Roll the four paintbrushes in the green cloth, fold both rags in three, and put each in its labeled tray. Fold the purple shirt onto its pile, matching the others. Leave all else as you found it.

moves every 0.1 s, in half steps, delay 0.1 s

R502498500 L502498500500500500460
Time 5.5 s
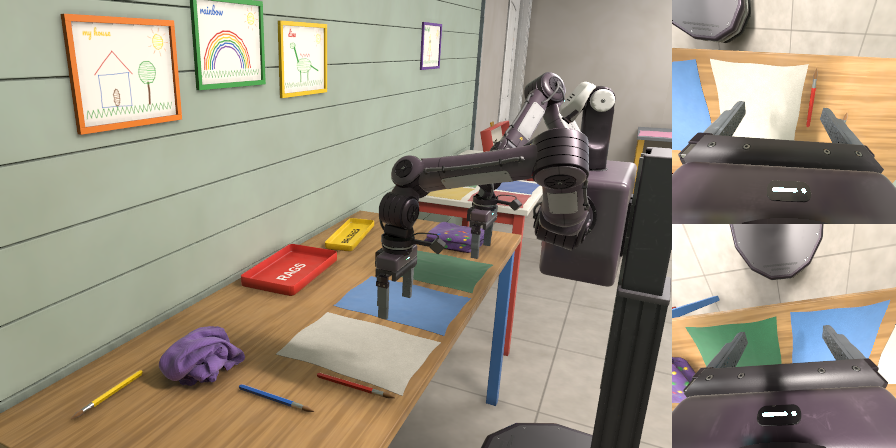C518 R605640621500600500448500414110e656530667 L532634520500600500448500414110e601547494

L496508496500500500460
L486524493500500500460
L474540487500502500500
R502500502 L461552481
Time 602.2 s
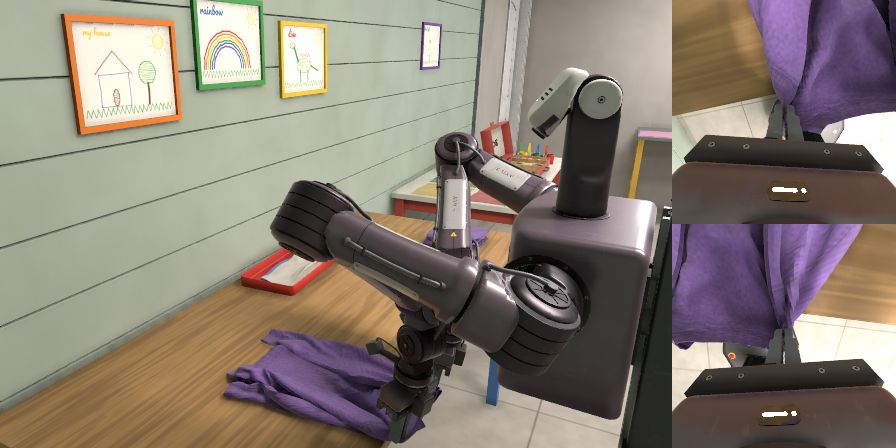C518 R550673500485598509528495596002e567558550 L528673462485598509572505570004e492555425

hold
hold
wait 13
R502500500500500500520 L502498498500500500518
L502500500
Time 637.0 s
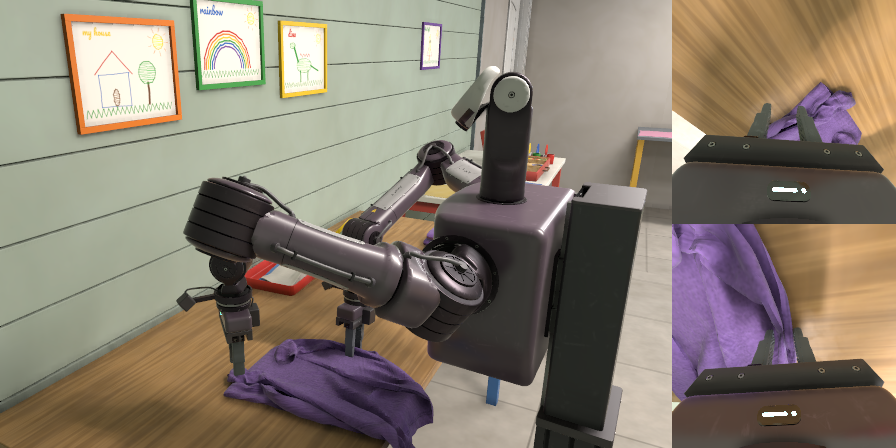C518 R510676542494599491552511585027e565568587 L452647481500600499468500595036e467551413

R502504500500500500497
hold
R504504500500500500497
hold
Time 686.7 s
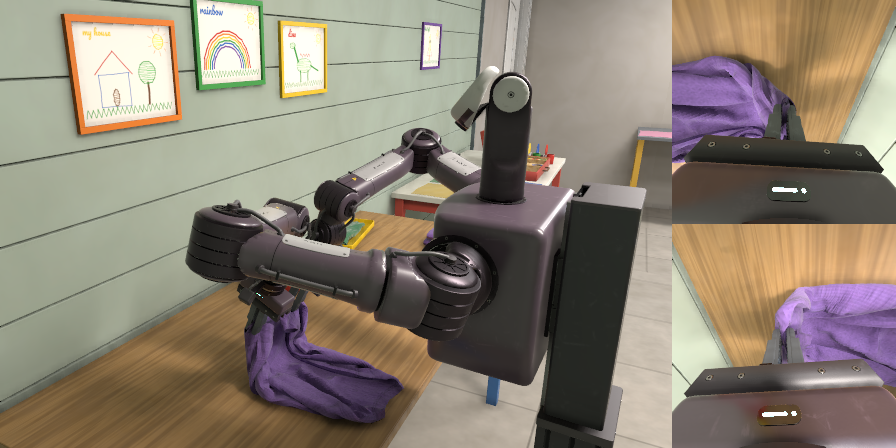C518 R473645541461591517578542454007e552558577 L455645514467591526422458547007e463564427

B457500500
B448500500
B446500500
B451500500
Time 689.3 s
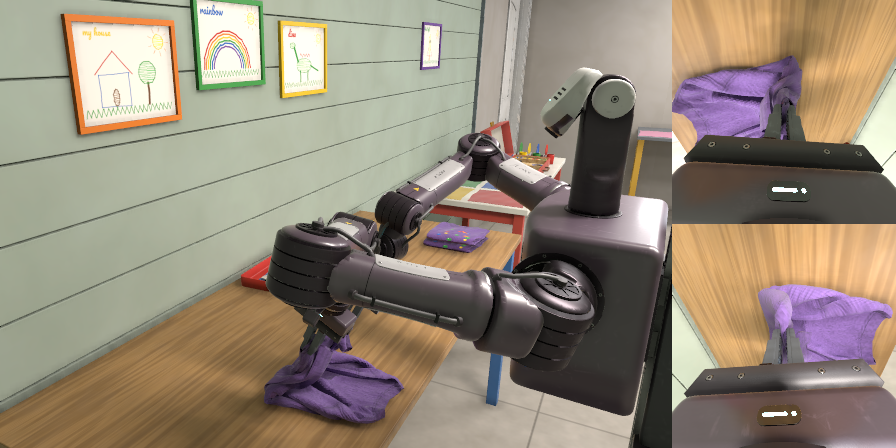C518 R504646522460590518577544454007e581559559 L486647496465590527423456547007e492565409

R529522485504500508500 L527522483504500508500
R529522485504500508500 L527524485504500508500
R527524485504502508500 L527524485506500508500
R527524485504502508500 L527522483506500508500
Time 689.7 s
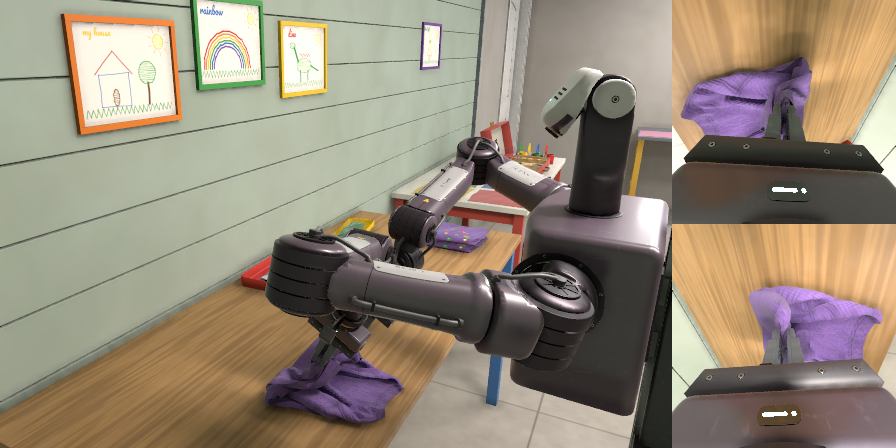C518 R510651519455587521575550456007e581562560 L491652492461587530426451545007e491567408

R527522485504500508500 L525522483504500508500
R527524485506500506500 L527524485504500508500
R527526485506500506500e480508487 L527526485504500508500
R525526485504500508500 L525526485504500508500e501510514
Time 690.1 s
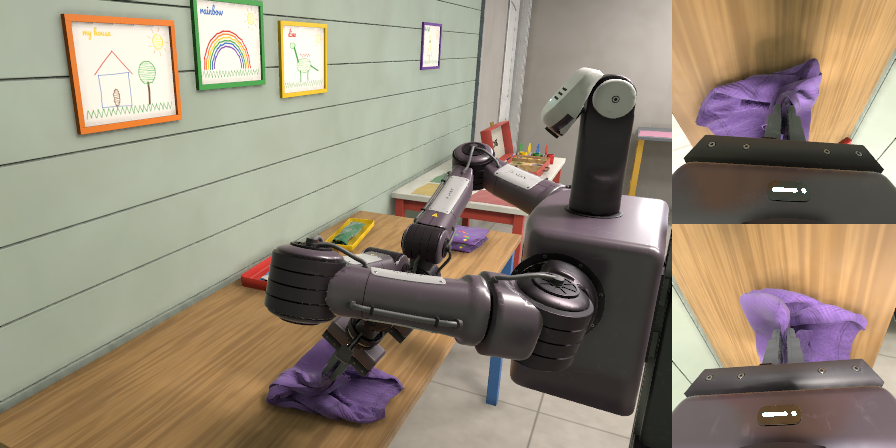C518 R516657516450583524572555457007e579565559 L497657489456583533429445543007e491570409

R523526485504500508500 L523526485504500508500
R523526485504500508500 L525524485506500508500
R523526485504500508500 L525526485506500508500
R524528487506500508500 L523528485504500508500
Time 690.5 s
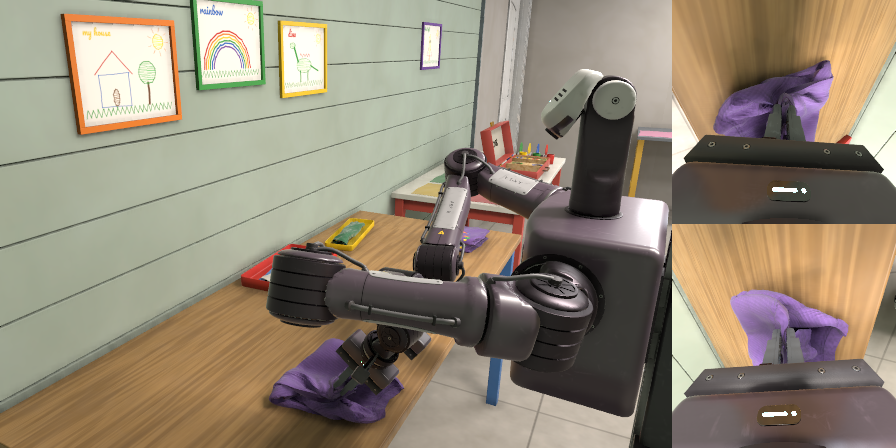C518 R521663513446580526568560459007e574568556 L502663486451580536432440541007e491574412

R522526487504500508500 L522526487504500508500
R520524489504500506500 L520524489504500508500
R516518491504500506500 L516518491502500506500
R512512492 L514512493502500504500
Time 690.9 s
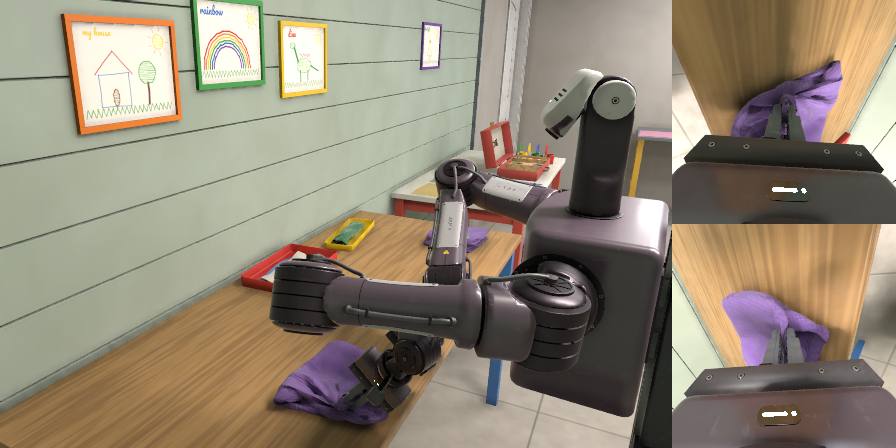C518 R525669511441576529565565461007e569574552 L507669483447575539435434539007e491579417

R508506494 L508506496
hold
hold
hold
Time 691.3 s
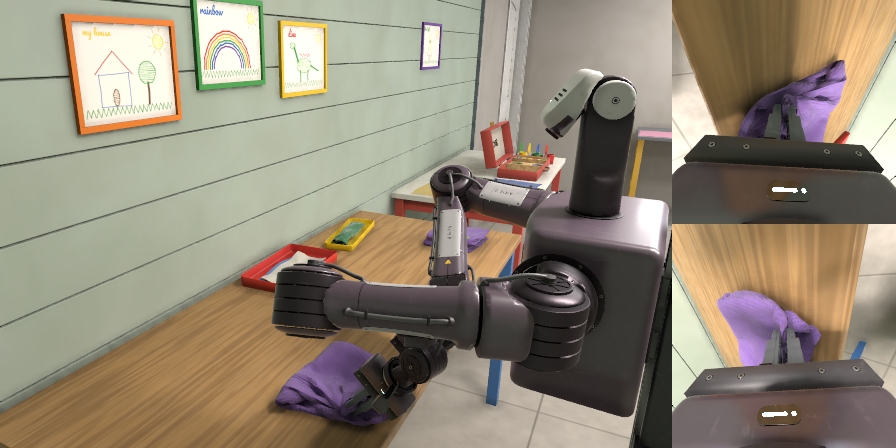C518 R526671510440575530564567462007e567576550 L508671483446574540436433538007e491582419

R502498500500500502500
hold
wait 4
R508500496 L510500496
R512500492 L516500491
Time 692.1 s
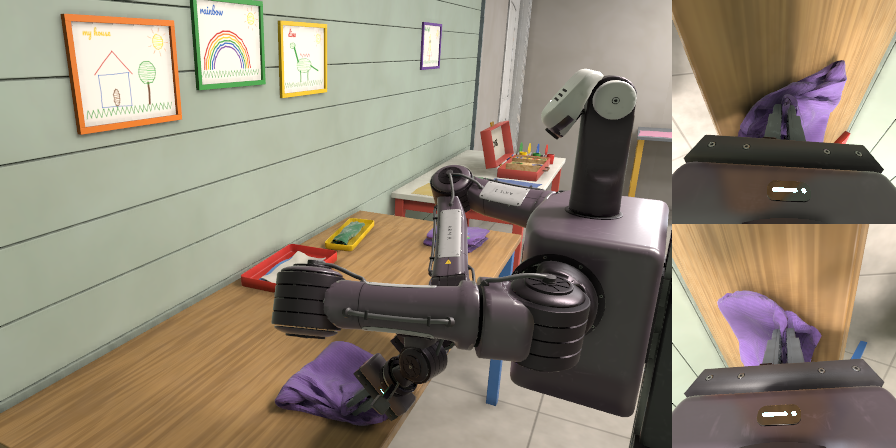C518 R526671510440574530564567462007e567576550 L508671483446574540436433538007e491582419

R510500494
hold
hold
hold
hold
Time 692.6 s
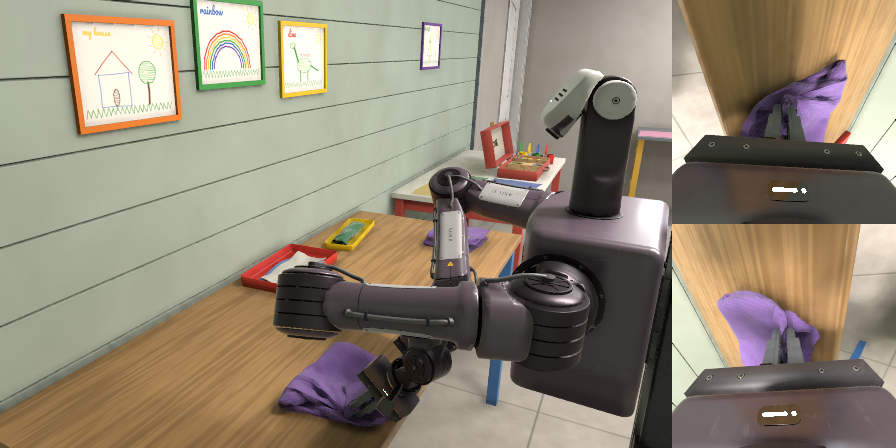C518 R528671509440574530564567462007e566577549 L510671482446574539436433539007e491583420

R504498498500500500514 L504498498500500502515
hold
hold
hold
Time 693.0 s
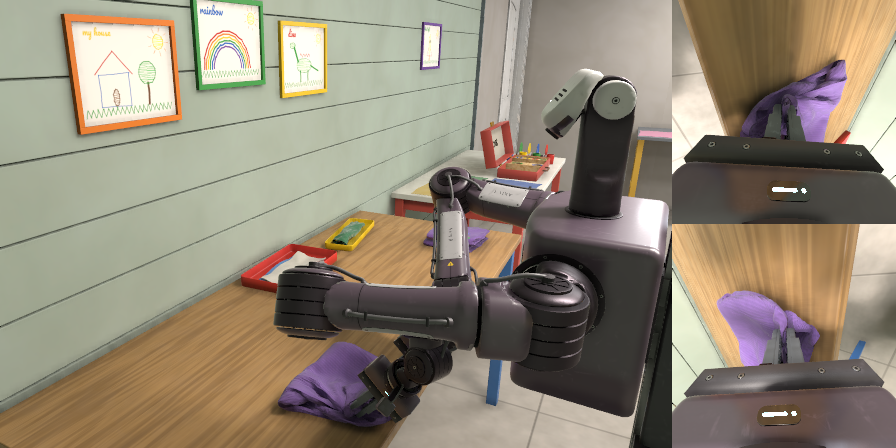C518 R528671509440574529564567462007e566577549 L510671481445574540437433539007e491583421

hold
hold
hold
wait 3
R510496494500500498500e492488490 L512496496498500498500e502486512
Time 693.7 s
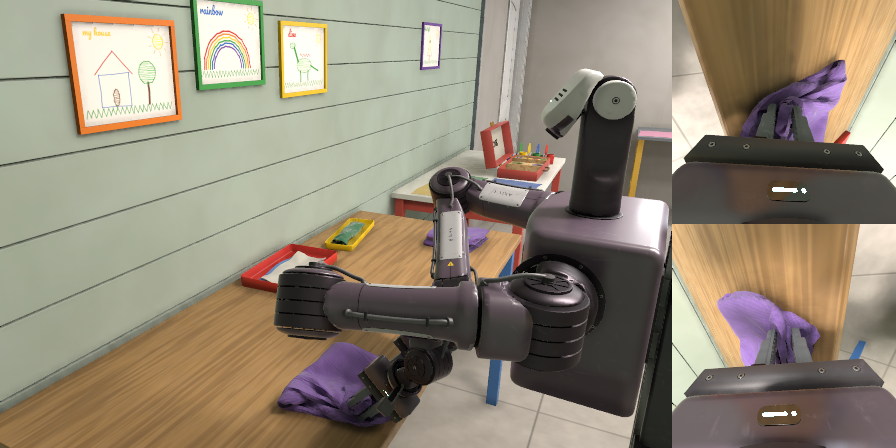C518 R528671509440574530564567462021e566577549 L510671481445574540437433539022e491583421

R520492489498500496500e487478484 L520492489498498494500e505478514
R522488487496500492500e496474492 L524488487496498492500e502478512
R522486487494500490500e504474502 L521486485494500490500e500472502
R518484489494502488500e514476511 L518486489492500490500e502468492
